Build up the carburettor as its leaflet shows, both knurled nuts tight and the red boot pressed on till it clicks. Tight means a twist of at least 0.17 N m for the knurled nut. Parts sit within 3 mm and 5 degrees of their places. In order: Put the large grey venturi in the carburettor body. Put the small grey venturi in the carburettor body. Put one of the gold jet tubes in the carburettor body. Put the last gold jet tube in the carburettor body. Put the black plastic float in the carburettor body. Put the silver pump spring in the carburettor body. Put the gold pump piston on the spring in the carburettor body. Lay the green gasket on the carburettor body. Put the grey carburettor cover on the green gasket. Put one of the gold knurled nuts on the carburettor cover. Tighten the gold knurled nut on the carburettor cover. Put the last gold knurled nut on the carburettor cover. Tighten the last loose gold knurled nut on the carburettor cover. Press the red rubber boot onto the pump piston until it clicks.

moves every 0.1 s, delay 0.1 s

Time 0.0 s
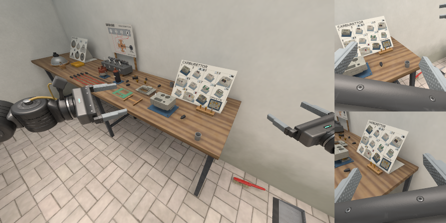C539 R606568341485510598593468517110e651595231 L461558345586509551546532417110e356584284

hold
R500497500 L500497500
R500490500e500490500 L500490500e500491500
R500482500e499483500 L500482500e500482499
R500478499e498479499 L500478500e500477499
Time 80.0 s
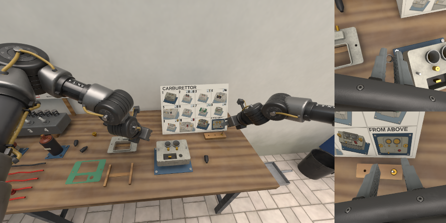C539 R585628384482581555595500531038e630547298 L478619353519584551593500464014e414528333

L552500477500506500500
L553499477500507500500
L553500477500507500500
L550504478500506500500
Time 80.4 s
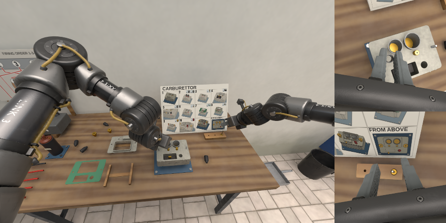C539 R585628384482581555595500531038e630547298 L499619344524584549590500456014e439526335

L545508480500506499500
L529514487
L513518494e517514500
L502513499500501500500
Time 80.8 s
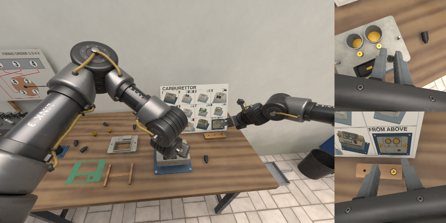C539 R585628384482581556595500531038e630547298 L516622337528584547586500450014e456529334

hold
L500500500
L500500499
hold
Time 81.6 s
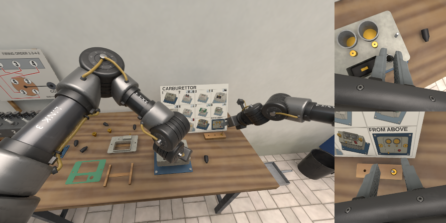C539 R585628384482581555595500531038e630547298 L517626336528584547586500449014e458532334

L500506500
L500508500
L500509499
L500509500
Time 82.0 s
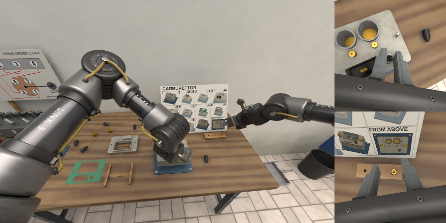C539 R585628384482581556595500531038e630547298 L518627337528583548586500449014e459534335

hold
hold
hold
L500499501
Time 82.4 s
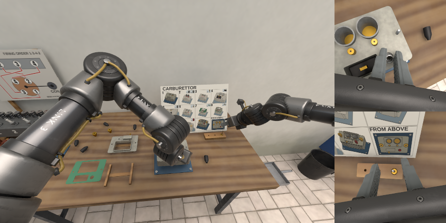C539 R585628384482581556595500531038e630547298 L517629336528584547586500449014e459535335

L498496498
L499496498498500501500
L500499499494500504500
L500500500490500506500
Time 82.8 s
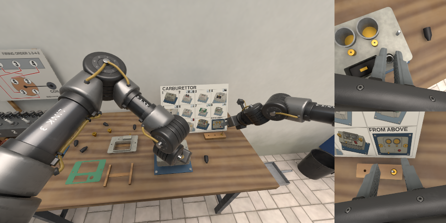C539 R585628384482581556595500531038e630547298 L517628336528584547586500449014e459535335

L500500500487500508500
L500500500486500508500
L500499501486500508500
L500499501489500506500
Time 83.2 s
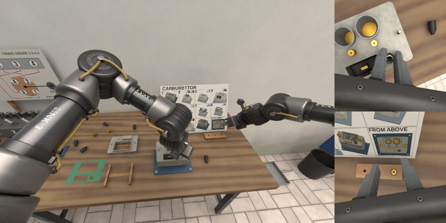C539 R585628384482581555595500531038e630547298 L517629336519593532586500449014e456533335

L500499501492500504500
L500500500
hold
hold
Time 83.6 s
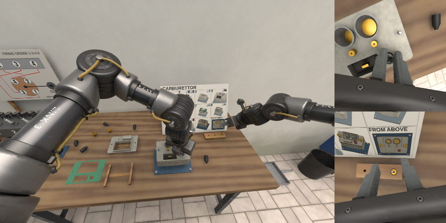C539 R585629384482581555595500531038e630547298 L517629337513597520586500449013e456533335

L500501500
L500503501500500501500
L500504501
L500504501
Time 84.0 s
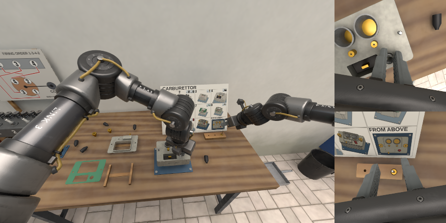C539 R585628384482581556595500531038e630547298 L518629337512597521586500449013e457534335

L500503500
hold
hold
hold
L500500500500500500514
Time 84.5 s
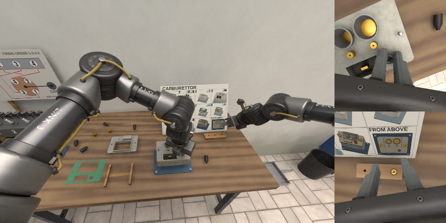C539 R585628384482581555595500531038e630547298 L518630337512597521586500449013e457535335

L500500500500500500510
hold
hold
hold
hold
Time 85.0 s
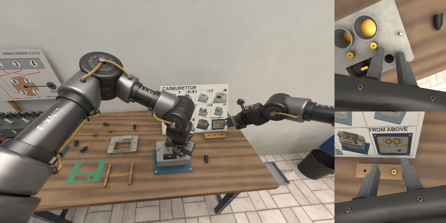C539 R585628384482581555595500531038e630547298 L518630337512597521586500449023e457535335

L499495500
L498486500500501500500
L490480500499503500505
L477480501499506501500
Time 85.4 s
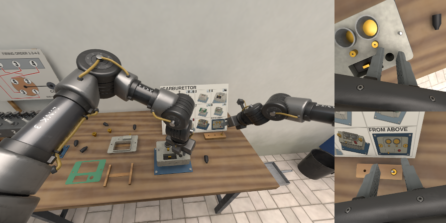C539 R585629384482581555595500531038e630547298 L517627337512597520585500448023e456533335

L462486501498509502500e461484501
L452493502498511502497
L446499502498512502500
L446500503498512502500
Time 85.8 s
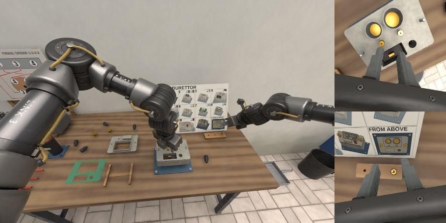C539 R585628384482581555595500531038e630547298 L502622338512598517578501438025e442527336

L446500503498512503500
L446500502497511503500e447498492
L446500501497512503500e447498489
L445500501498512503500e448499486
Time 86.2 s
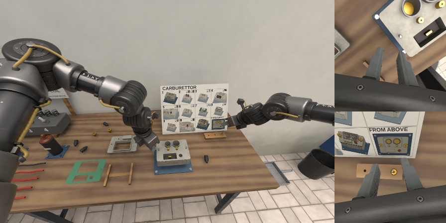C539 R585628384482581555595500531038e630547298 L480622339512599512567501426025e420527334

L446500501498512503500e449501484
L446500501498512503500e451501481
L447500499497513503500e454501479
L447500498497514503500e456501477
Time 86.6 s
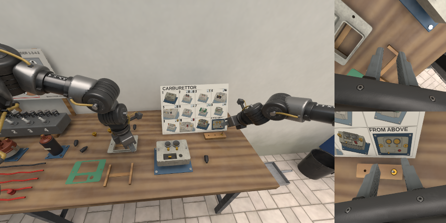C539 R585628384482581555595500531038e630547298 L458622339510599507553501415025e399527328

L447500496498514503500
L446500495499512503500
L446500492499510503500
L447500489499509502500
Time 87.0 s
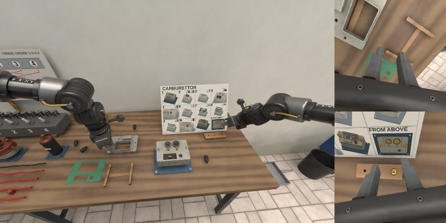C539 R585628384482581555595500531038e630547298 L437622338507600503537500407025e381528317

L448500485499510503500e463505466
L450502481499511503500e466507465
L453508479499512504500e471510468
L456518479499512504500
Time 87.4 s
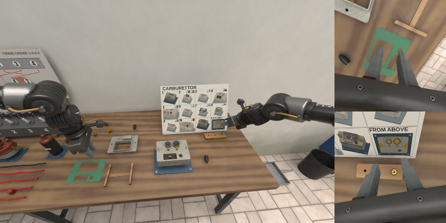C539 R585628384482581555595500531038e630547298 L416623331504600501523500403025e366531304

L464529483499510503500
L475540489499507502500
L485542493500504502500e493526497
L493534497500502501500e496524500
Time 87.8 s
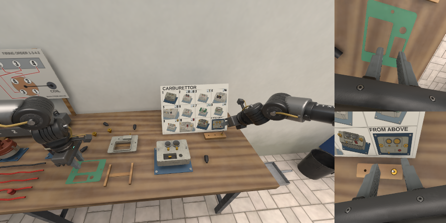C539 R585628384482581556595500531038e631547298 L403636325501600500510500401025e358539295

L498520499e499516501
L500509499500501500500
hold
hold
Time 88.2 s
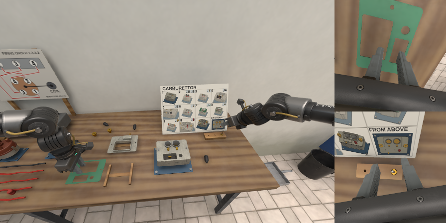C539 R585628384482581555595500531038e630547298 L402643325500600500508500400025e357546295

hold
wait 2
R499507500
R499515499
R499522499
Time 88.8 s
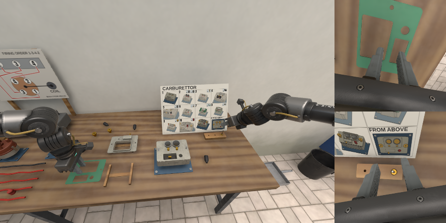C539 R585629384482581556595500531038e630547298 L402643325500600500508500400025e357546295

R499523499
R499522500
R500520499
R500517500
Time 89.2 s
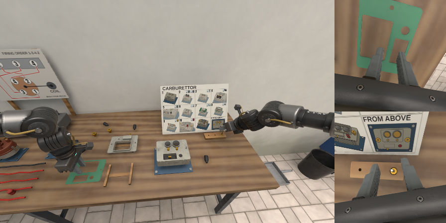C539 R585638383482581555595500531038e629553299 L402643325500600500508500400025e357546295

R500515499
R500509500
hold
hold
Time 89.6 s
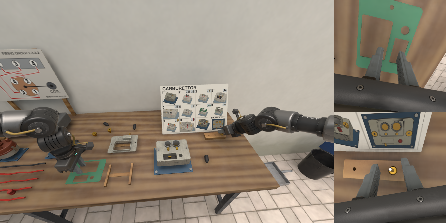C539 R585644383482581555595500531038e629557300 L402643325500600500508500400025e357546295

R500500499500500500462
hold
hold
hold
hold
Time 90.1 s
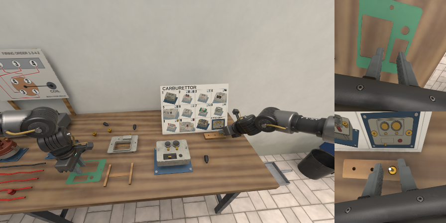C539 R585644383482581555595500531020e629557300 L402643325500600500508500400025e357546295

hold
R500498500
R500491500
R500481500
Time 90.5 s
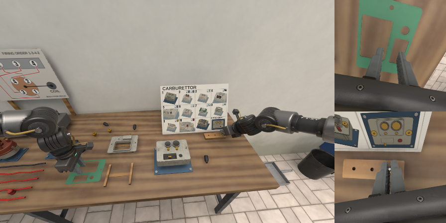C539 R585644383482581555595500531005e629557300 L402643325500600500508500400025e357546295

R500467500500499500500e503476497
R500458500
R499462500500498500500
R500473500499498500500
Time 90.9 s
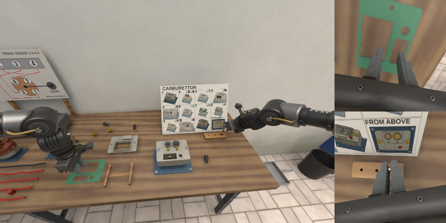C539 R585632383482581556595500532005e630549298 L402643325500600500508500400025e357546295

R500486500499498500500
hold
R500500500
hold
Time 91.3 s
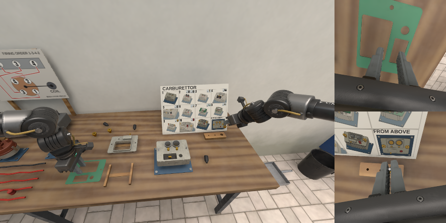C539 R585625383480582554594500534005e631545298 L402643325500600500508500400025e357546295

hold
R493495495500499500500
R485489490500498500500
R474482482501497500500
R464480475500496500500
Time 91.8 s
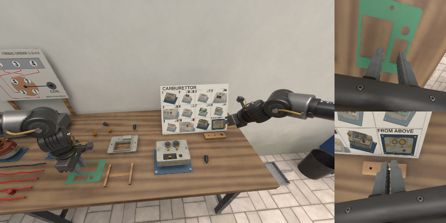C539 R582623381480582554594500535005e631543297 L402643325500600500508500400025e357546295

R457482470500494500500
R454487469500493500500e490486506
R453492468500492500500
R452496467499492500500
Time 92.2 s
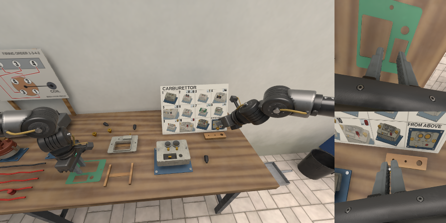C539 R566616371476581553591500541005e629538298 L402643325500600500508500400025e357546295

R452498468499493500500
R452500467500493500500
R451501467500493500500e473493518
R452500467500493500500e469492519
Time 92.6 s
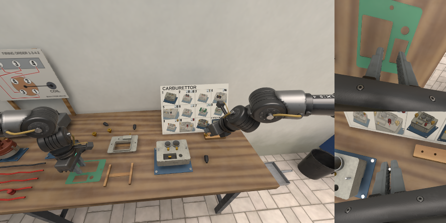C539 R547615358471581550586500551005e621535304 L402643325500600500508500400025e357546295

R452500467499493500500e464491520
R453500467499494500500e460492520
R454503469500494500500e456495520 L500500500
R458507471500494500500e460499517
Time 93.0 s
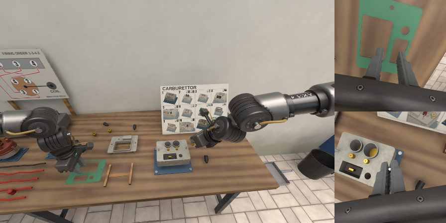C539 R527616344466582547581500558005e607532311 L402643325500600500508500400025e357546295

R473514481500495500500e472510513
R488519491e488516508
R498514498
hold
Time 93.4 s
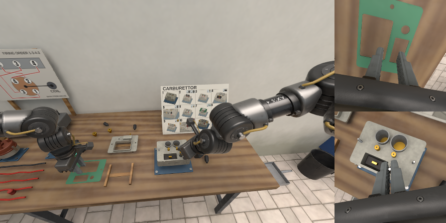C539 R516620336464582545577500563005e596535317 L402643325500600500508500400025e357546295

R501500500
hold
hold
R500502500
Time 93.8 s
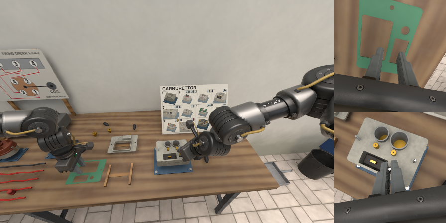C539 R515622336463581545577500563005e595536317 L402643325500600500508500400025e357546295

R500504500
R500505500
R500503500
R500503500
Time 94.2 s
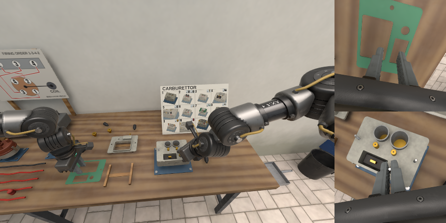C539 R515623336463581545577500563005e595538318 L402643325500600500508500400025e357546295

R500503500
hold
hold
hold
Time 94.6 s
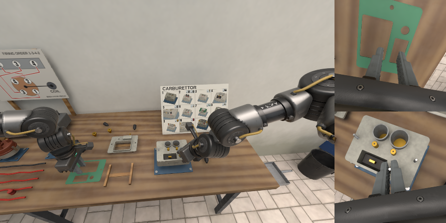C539 R515624336464581545577500563005e595539318 L402643325500600500508500400025e357546295

hold
R500504499
R500508500
R500510500
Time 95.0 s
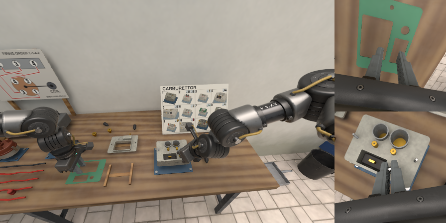C539 R515625336464581545577500563005e595539318 L402643325500600500508500400025e357546295

R500509500
hold
R500502500
R500500500
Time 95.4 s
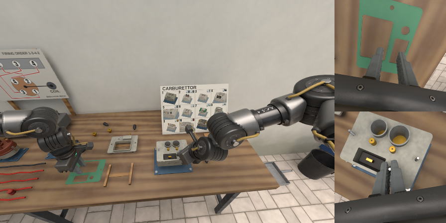C539 R515628336463581545577500563005e595543318 L402643325500600500508500400025e357546295

hold
hold
R500500500500500500515
R500500500500500500509
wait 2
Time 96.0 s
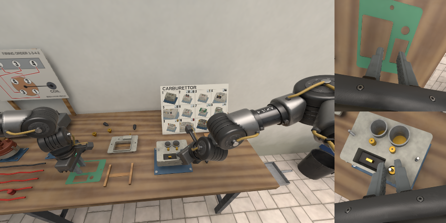C539 R515629336464581545577500563020e596543318 L402643325500600500508500400025e357546295

hold
hold
R500495500
R500486499
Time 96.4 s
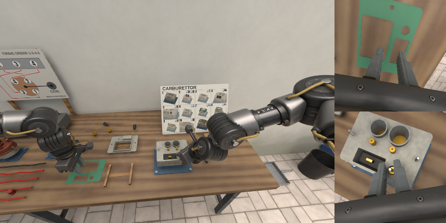C539 R515629336464581545577500563014e596543318 L402643325500600500508500400025e357546295

R503473501
R508460505500501500500e510461489
R519459512500502500500
R533469520500503500500
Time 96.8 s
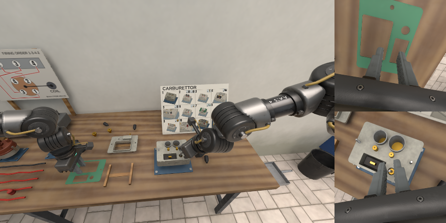C539 R518616338464581546578500563014e597534316 L402643325500600500508500400025e357546295

R544483523499504500500
R551493523500504500500
R554499516500504500500e547506473
R556501508500505500500e545506470
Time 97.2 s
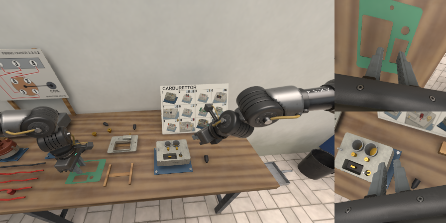C539 R535610346466581547581500559014e613529307 L402643325500600500508500400025e356546295

R556500500500505500500e544505466
R556500494500505500500
R555500491500504500500
R555500490499504500500
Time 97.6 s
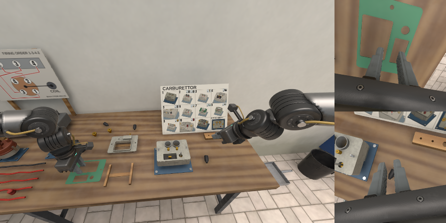C539 R558610346469581549585500553014e632532294 L402643325500600500508500400025e357546295

R547500491499503499500
R534500493500503499500
R520500495
R509500498500501500500
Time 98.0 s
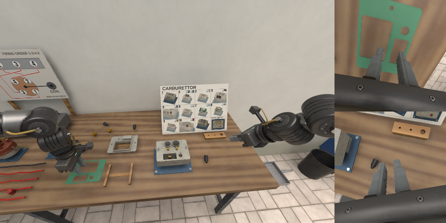C539 R575610343472582550587500549014e644535279 L402643325500600500508500400025e356546295

hold
hold
hold
L501506500
L502514500e503510505
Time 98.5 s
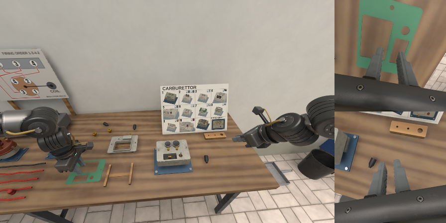C539 R576610342472582550587500549014e646536276 L402643325500600500508500400025e357546295

L502520500e501516504
L502522500
L501520500
L501516500
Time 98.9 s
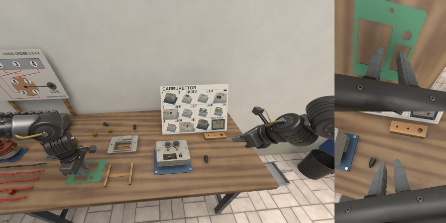C539 R576611342472582550587500549014e646536276 L402651325500600499508499400025e358552297

L500508500
L500503500
hold
L500501500500500500475
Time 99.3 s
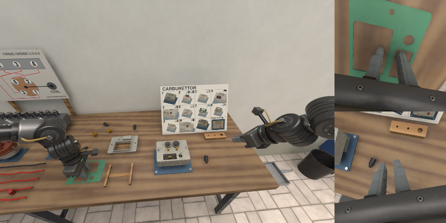C539 R576611342472582550587500549014e646537277 L403655325500600500508500400025e358554298

hold
hold
hold
L499499499
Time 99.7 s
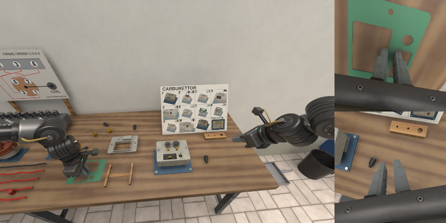C539 R576611342472582550587500549014e646537277 L403655325500600500508500400011e358554298

L499491499
L501480500
L505467501
L509460501
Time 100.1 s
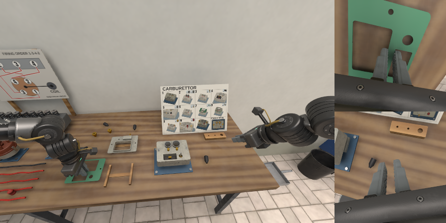C539 R576611342472582550587500549014e646536276 L403651325500600500508500400011e358552297

L512464502
L512474502
L508486501
hold
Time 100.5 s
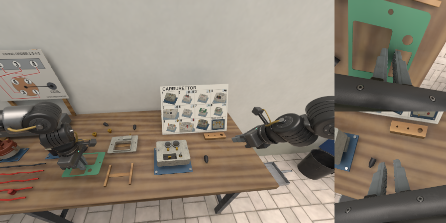C539 R576611342472582550587500549014e646537276 L407637325500600500508500400011e358547297

hold
hold
L508494501e505492506
L516487503
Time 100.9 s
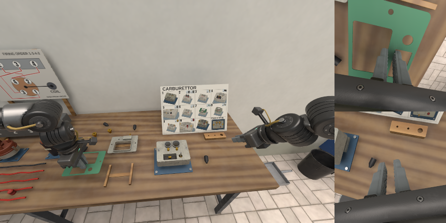C539 R576611342472582550587500549014e646536276 L408636325500600500508500400011e359546298

L526479505
L533475507
L536473511e530471527
L534475514e530468524
